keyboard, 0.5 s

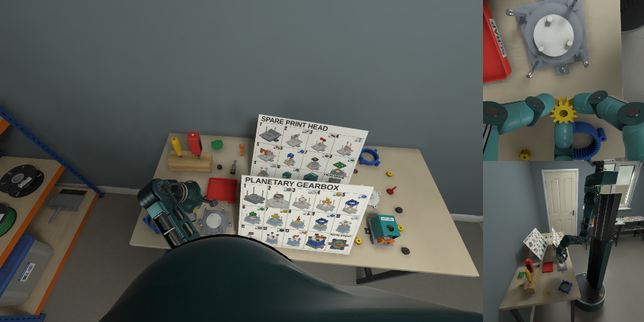R -173 735 292, -1 100 1, -72 0 -70, 20, tips 0 -18 152, 16 9 152, -16 9 152. Base. Camera 873, 0 82 57, 100 0 0

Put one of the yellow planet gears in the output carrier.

> d52 r4 s2 e17 x15
